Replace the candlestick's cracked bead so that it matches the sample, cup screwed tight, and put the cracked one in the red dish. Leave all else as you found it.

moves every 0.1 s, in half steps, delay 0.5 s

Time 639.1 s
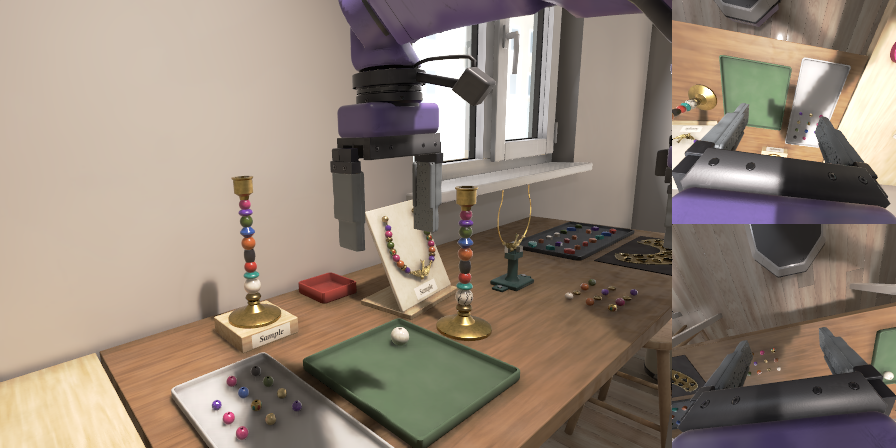C513 R620546394500600500420500440094e700469409 L513531357500600500420500440094e537487278

hold
R500496500 L500496500
R500484500e500484500 L500484500e500484500
R500468500e500468500 L500468500e500468500
R500450500e500452498 L500448500e500450500
R502436500e503444496 L502436500e504442503
R502436500e503444496 L500436500e502442500
R500438500e502444498 L500438500e502442500
R500446500e500446500 L500446500e500446500
R498448500e500446500 L500448500e500446500
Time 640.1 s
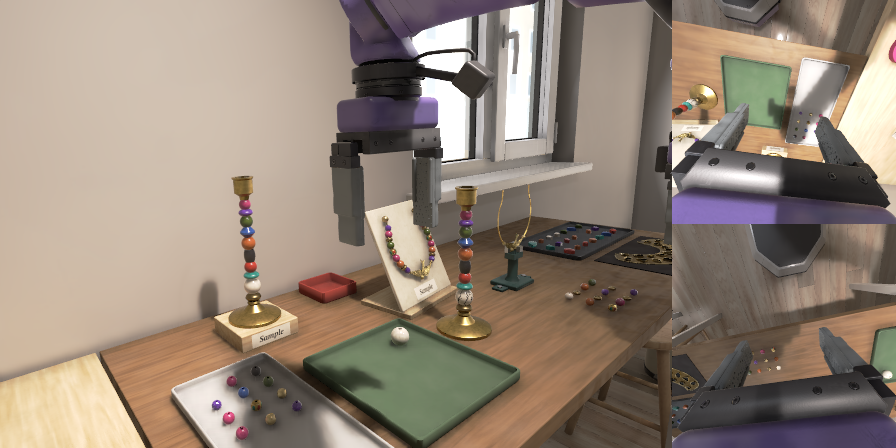C513 R620544394500600500420500440094e700467409 L513528357500600500420500440094e537485278

R500448500e500448500 L500448500e500448500
R500448500e500448500 L500448498e500448500
R500448500e500448502 L500448500e500448500
R500450500e498448502 L502452500e498448498
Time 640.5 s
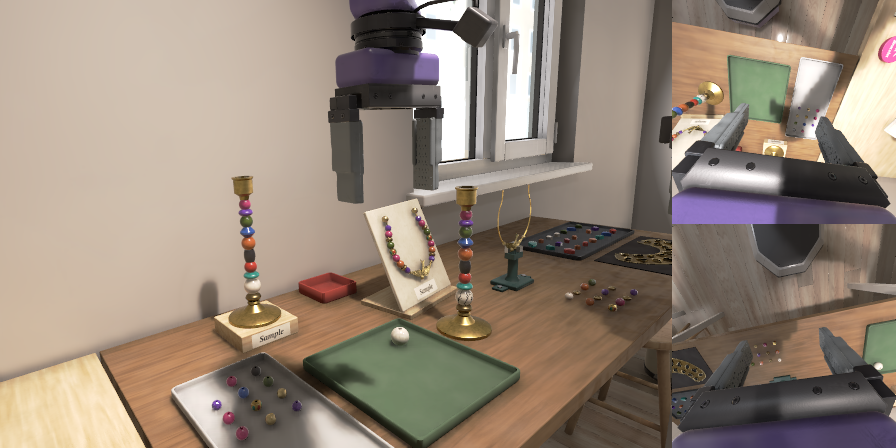C513 R621532394500600500420500440094e701455408 L513517357500600500420500440094e538473278

R500460500e497448506 L502460500e496452497
R500474500e497464504 L500474500
hold
hold
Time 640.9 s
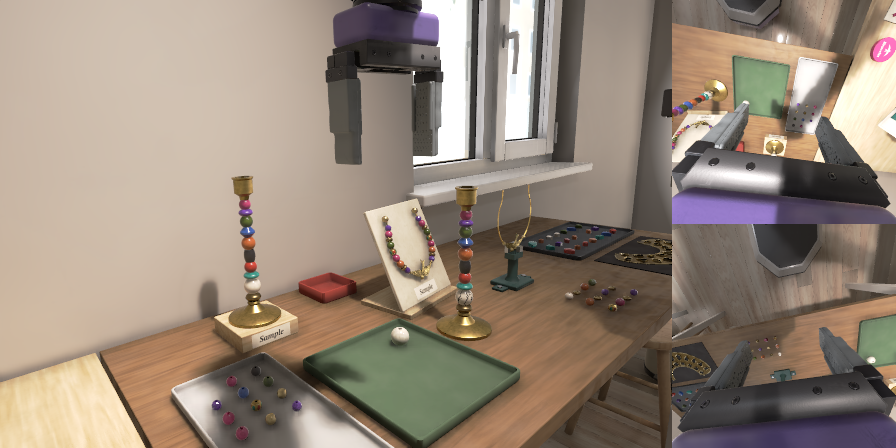C513 R620524394500600500420500440094e701447408 L513508357500600500420500440094e538465278

hold
B502500502
B512500512
B528501528
